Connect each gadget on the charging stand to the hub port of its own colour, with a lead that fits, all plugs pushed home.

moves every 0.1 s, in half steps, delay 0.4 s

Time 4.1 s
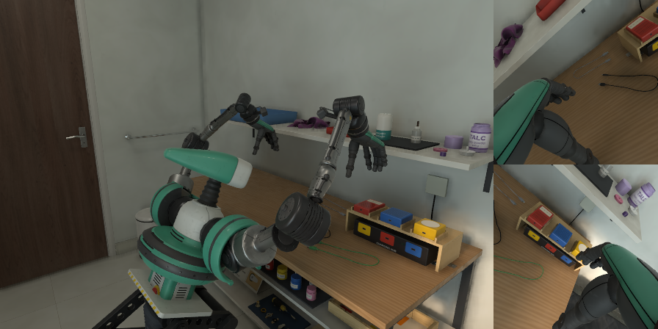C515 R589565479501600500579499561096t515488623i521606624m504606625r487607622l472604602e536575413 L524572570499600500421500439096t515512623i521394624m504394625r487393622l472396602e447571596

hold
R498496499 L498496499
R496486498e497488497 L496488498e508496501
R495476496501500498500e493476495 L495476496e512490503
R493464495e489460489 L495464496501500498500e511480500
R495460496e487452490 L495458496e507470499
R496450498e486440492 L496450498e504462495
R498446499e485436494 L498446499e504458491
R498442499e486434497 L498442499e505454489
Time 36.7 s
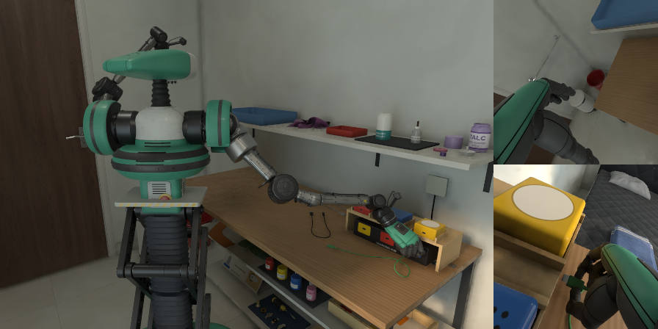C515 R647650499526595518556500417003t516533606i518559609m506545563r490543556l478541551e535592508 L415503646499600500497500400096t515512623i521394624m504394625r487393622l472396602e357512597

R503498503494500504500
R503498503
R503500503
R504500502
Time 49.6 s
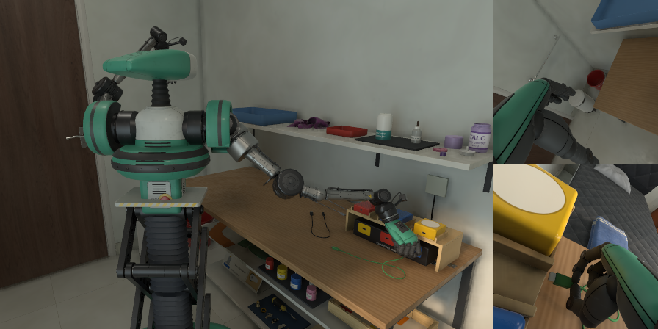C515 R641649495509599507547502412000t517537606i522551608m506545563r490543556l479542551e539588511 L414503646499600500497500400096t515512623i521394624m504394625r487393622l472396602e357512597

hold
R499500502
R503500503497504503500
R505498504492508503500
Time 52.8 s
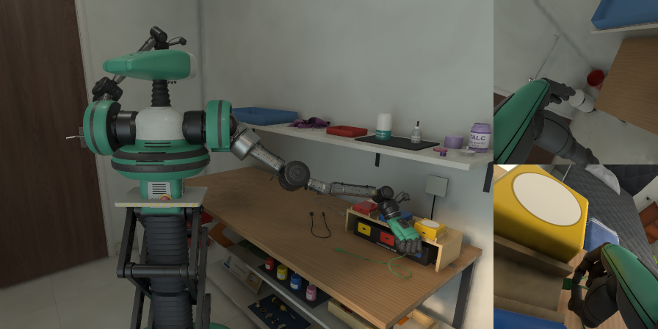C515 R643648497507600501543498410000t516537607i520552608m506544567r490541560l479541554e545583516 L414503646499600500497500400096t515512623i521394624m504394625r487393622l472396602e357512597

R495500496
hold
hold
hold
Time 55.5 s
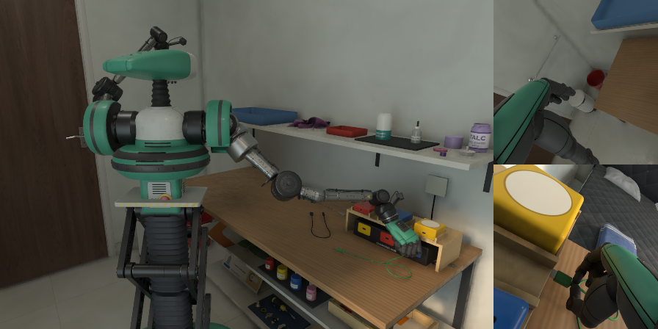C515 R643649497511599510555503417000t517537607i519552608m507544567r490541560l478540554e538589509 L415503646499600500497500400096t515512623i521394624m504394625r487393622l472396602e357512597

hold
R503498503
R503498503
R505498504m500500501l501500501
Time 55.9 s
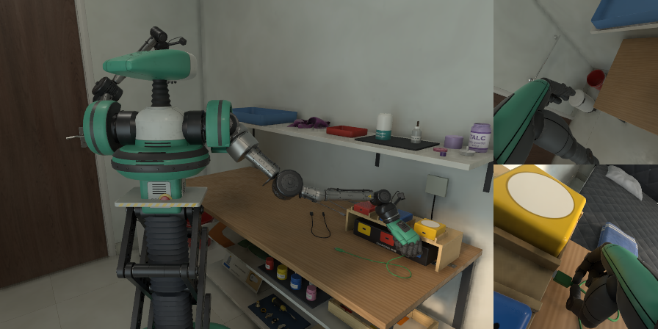C515 R643649497511599511555503417000t517537607i519552608m507544567r490541560l478540554e539588510 L415503646499600500497500400096t515512623i521394624m504394625r487393622l472396602e357512597

R505498504t501505498i501496498
R507498505i501495497m500500499r500500499l500501500
Rm500500498l500501499
Rt501506498i501494497m500500497r500501498l500501498
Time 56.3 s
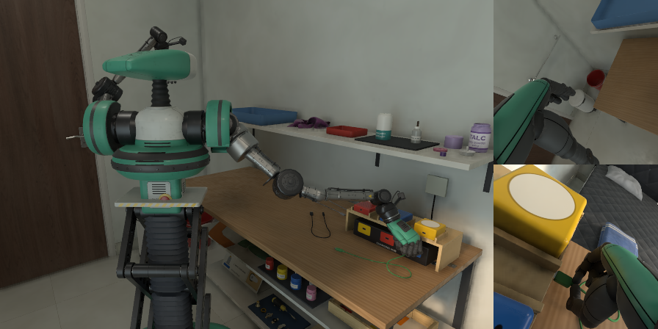C515 R644649497511599511555503417000t517537607i519552608m507544567r490541560l478540554e539588510 L414503646500600500497500400096t515512623i521394624m504394625r487393622l472396602e357512597

Rr500501498
Rm500501498r500501498l500501498
hold
hold
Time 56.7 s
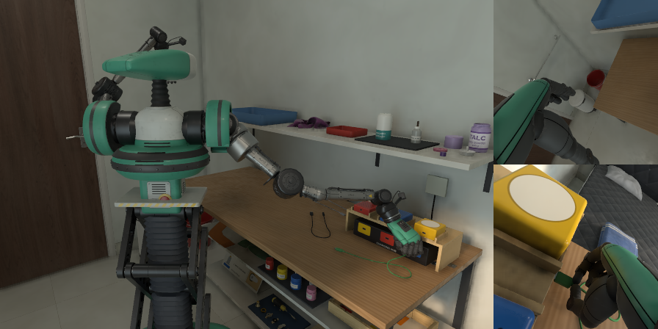C515 R644648497511599511555503417000t517537607i520552609m507544566r490542559l478541554e540587510 L414503646500600500497500400096t515512623i521394624m504394625r487393622l472396602e357512597

R502498505
R500498504
R499498502
R498500499
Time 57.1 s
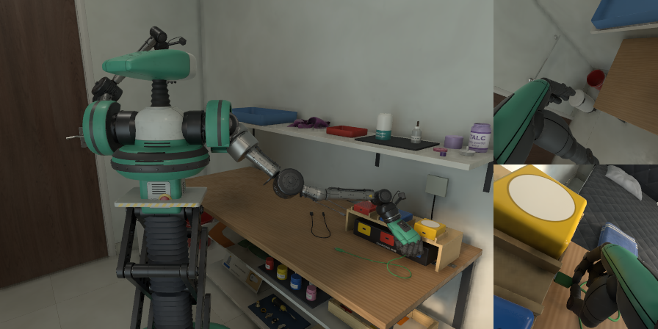C515 R644649497511599511555503416000t517537607i520552609m507545564r490543557l478542552e540587510 L414503646500600500497500400096t515512623i521394624m504394625r487393622l472396602e357512597

hold
R497500501t501504497i500494496
Rt501503498i500496497m500499501l501499501
Rm500499502r500499502l501499502
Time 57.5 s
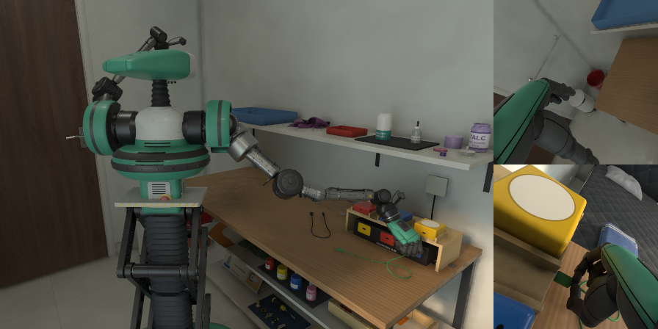C515 R644648497511599511555503417000t517537607i520552609m507545564r490543557l478542552e539588510 L414503646499600500497500400096t515512623i521394624m504394625r487393622l472396602e357512597

Rm500499503
Rr500499502l500499502
hold
hold
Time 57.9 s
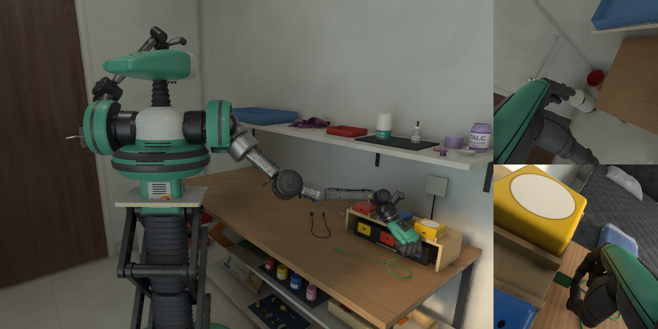C515 R643648497511599511555503417000t517537607i519552609m507544565r490542558l479541553e539588510 L414503646499600500497500400096t515512623i521394624m504394625r487393622l472396602e357512597

hold
R502498501
R504498502
R503498503
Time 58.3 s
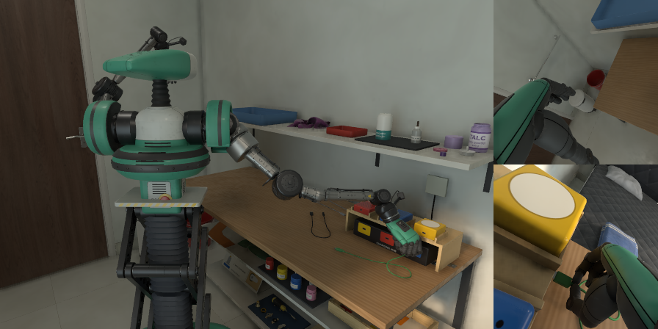C515 R643648497511599511555503417000t517537607i519552609m507544567r490541560l478540554e539588510 L415503646499600500497500400096t515512623i521394624m504394625r487393622l472396602e357512597

R503500503
R505500504
hold
R506498507t500504498i501495497
Rt500505498l501501499
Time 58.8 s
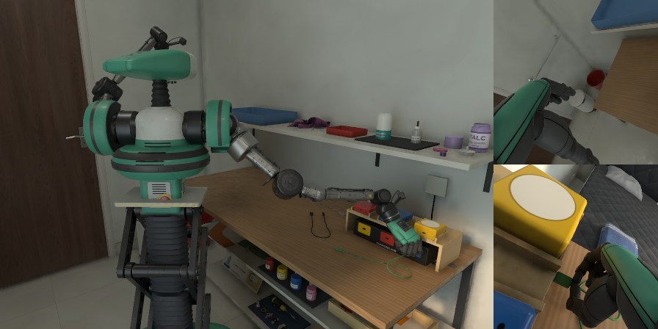C515 R644648497511599511555503417000t517537607i519552609m507544567r490541560l478540554e539588510 L414503646499600500497500400096t515512623i521394624m504394625r487393622l472396602e357512597

R506498507m500500499r500501499
Ri501494496m500501498r500501498l500501498
hold
Rm500501498r499501498
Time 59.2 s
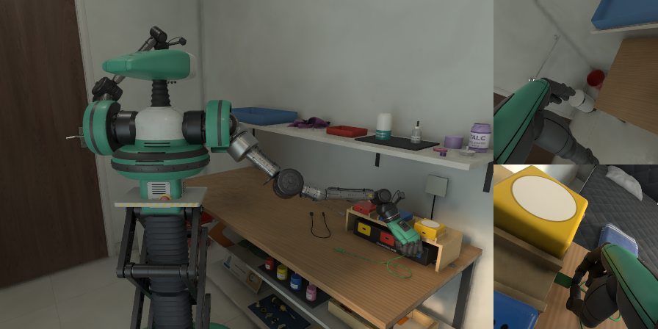C515 R644648498511599511555503417000t517537607i520552609m507544567r490541560l478540554e540587511 L414503646500600500497500400096t515512623i521394624m504394625r487393622l472396602e357512597

hold
hold
R504498506502498501500
R506498507503498503500
R505498509503500503500
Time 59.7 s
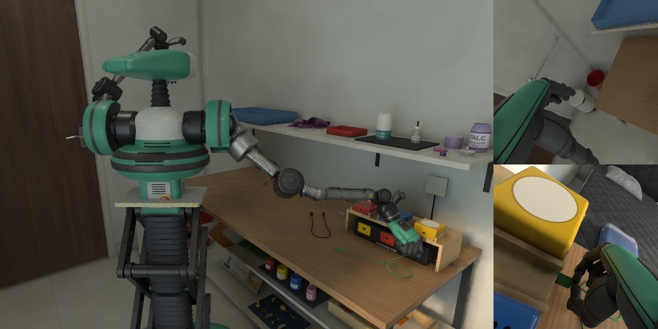C515 R644648498511599511555503416000t516537607i520553609m507545564r490543557l478541552e540587511 L414503646500600500497500400096t515512623i521394624m504394625r487393622l472396602e357512597

R506498511504500502500
hold
R507498509499498497500
R509496510495498496500
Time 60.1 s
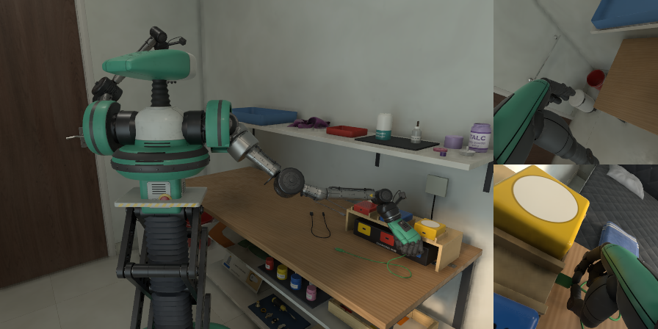C515 R644648498509599512555505417000t516537607i520553609m507545564r489543557l478541552e541586511 L414502646500600500497500400096t515512623i521394624m504394625r487393622l472396602e357512597

R508498512
hold
hold
hold
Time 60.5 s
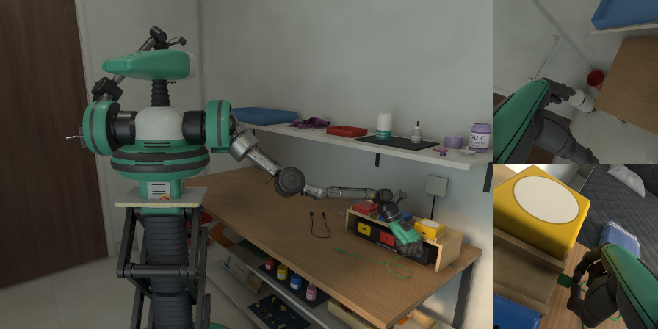C515 R644648498510599512555504417000t516538607i520553609m507545564r489543557l478541552e541587511 L414502646500600500497500400096t515512623i521394624m504394625r487393622l472396602e357512597

hold
hold
R509496510t502506497i501492495m500500499r500500499l500500499
R512496514i501491494
R514496514l500501499
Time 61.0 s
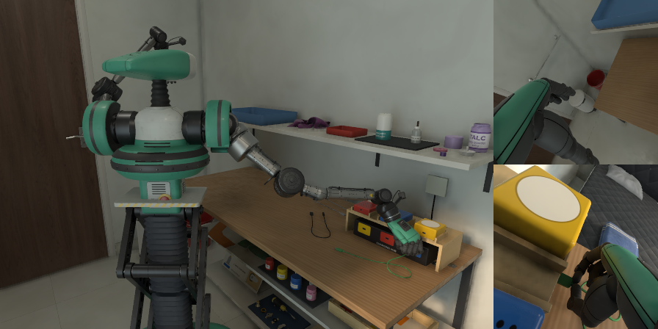C515 R644649498510599511555504417000t516538607i520553609m507545564r489543557l478541552e541587511 L414502646500600500497500400096t515512623i521394624m504394625r487393622l472396602e357512597

R516494519499498497500t501507496i498491494
R514494519
R515494521
R517494522
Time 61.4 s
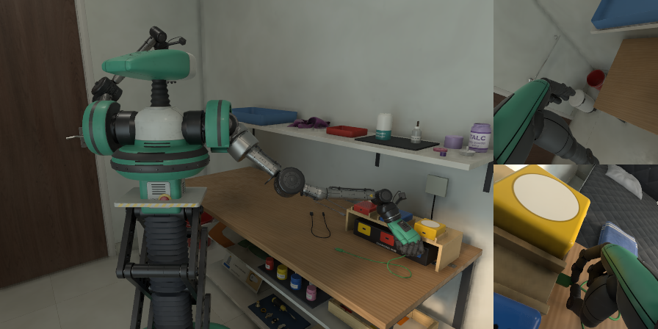C515 R645649498510599511555504416000t517537607i524553609m507545563r490543556l478541551e541586512 L414502645500600500497500400096t515512623i521394624m504394625r487393622l472396602e357512597

R519492523
hold
hold
R514492519i497493495
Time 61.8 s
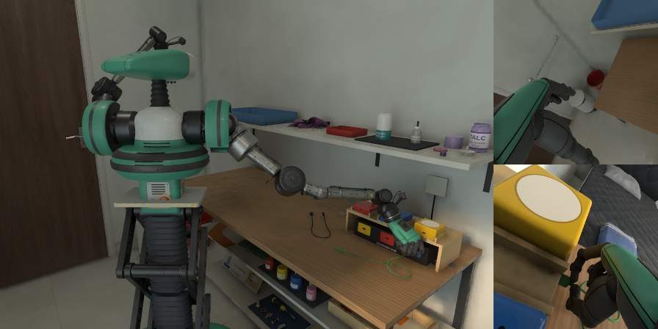C515 R645649498510599510554503416000t517537607i524552609m507545563r490543556l478542551e542586512 L414502645500600500497500400096t515512623i521394624m504394625r487393622l472396602e357512597

R508492516t501504498i496497497m500499502r500499502l501499501
R505494513t500497500i495506499m500500506r501497504l501498505
R501496509t501490501i497513499m500498508r500498508
R498496504t500488502i498513499m500499508
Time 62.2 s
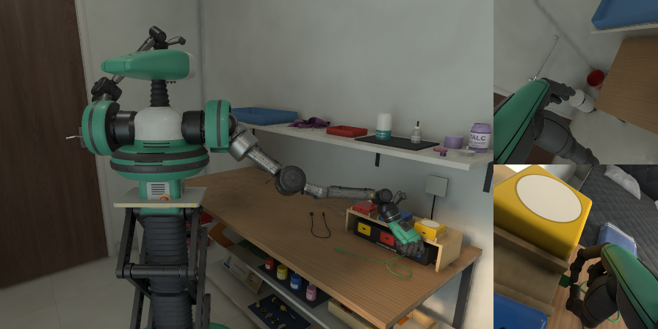C515 R645649498510599510554503416000t517537606i523552609m507545563r490543556l478542551e542586512 L414502645500600500497500400096t515512623i521394624m504394625r487393622l472396602e357512597

R498496499t500491502i498512500r500500504l500500502
R497494497t500497500i498505500r500500502l500500502
R494492498t500499499i499501500
R482482501500498500500i500498500r500500501l500500502
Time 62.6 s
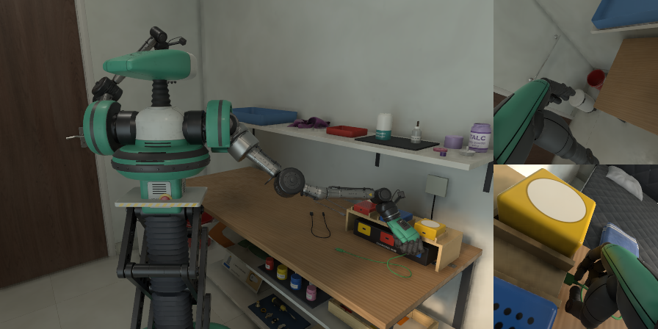C515 R645648500511599511555503417009t517529607i518564608m507543572r490540564l478540556e540587512 L414503646499600500498499400096t515512623i521394624m504394625r487393622l472396602e357512597

R464476509500494500500
R438474529501486498500i500499500e432546459
R418474553503480499500l501499501e415550459
R405480573503476499500e412550468
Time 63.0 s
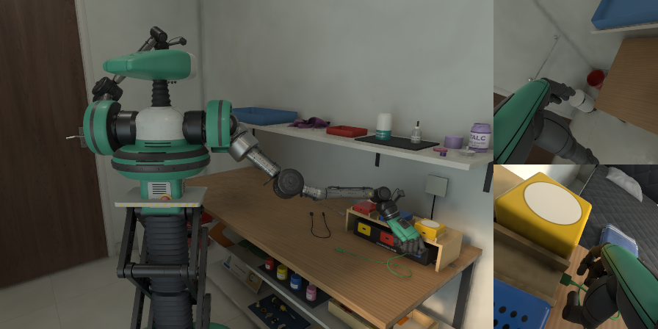C515 R644646499511599511556503417015t517526606i517569608m507543574r490540566l478540558e538589510 L415503646499600500497500400096t515512623i521394624m504394625r487393622l472396602e357512597

R404484586503476499500e416544478
R407492594503476499500
R411494600503476499500
R416498604502476501500
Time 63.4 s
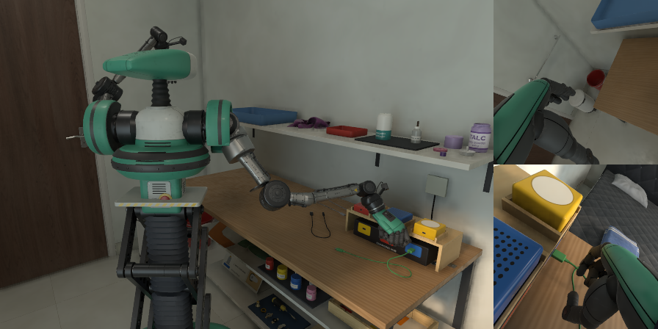C515 R629641508511599512565502424014t517526606i517568608m507543574r490540566l479539560e523598503 L414503646499600500497500400096t515512623i521394624m504394625r487393622l472396602e357512597

R420500605502476501500
R424502609503476499500e462516508
R429504614503476499500e469514511
R435506616503476499500e480512518
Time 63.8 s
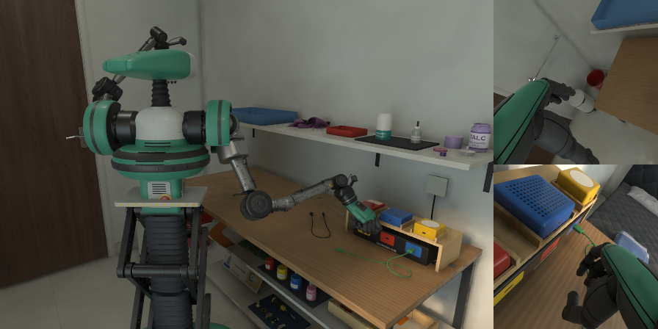C515 R612640527511598514576501435014t517526606i517568608m507543574r490540566l479539560e509605501 L415503646499600500497499400096t515512623i521394624m504394625r487393622l472396602e357512597

R441506616503476499500e497504512
R445510618503476499500e523492497
R447512617503476499500e530494506
R451518618502476501500e523504529
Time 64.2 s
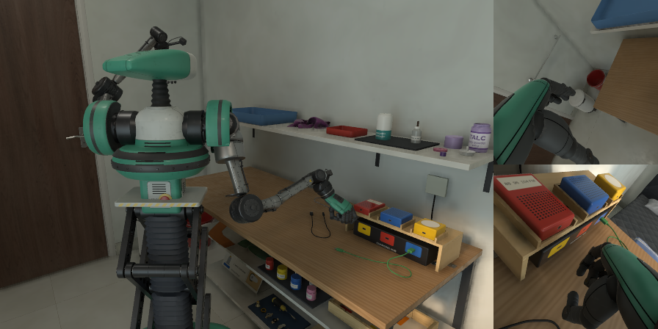C515 R598640549510598516586500448014t517526606i517568608m507543574r490540566l479539560e503608504 L414503646499600500497500400096t515512623i521394624m504394625r487393622l472396602e357512597

R457518619504476500500e516512545
R464524608504478500500e513510547
R471526592503482499500e511508541
R482526564503486499500
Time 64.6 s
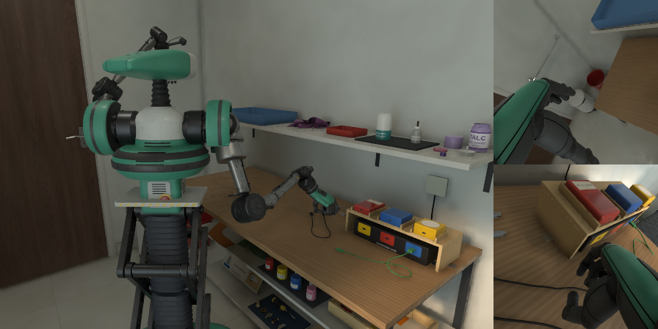C515 R587643573508598519593500463014t517526606i517568608m507543574r490540566l479539560e507608506 L415503646499600500497500400096t515512623i521394624m504394625r487393622l472396602e357512597

R490522535
R497514514
hold
hold
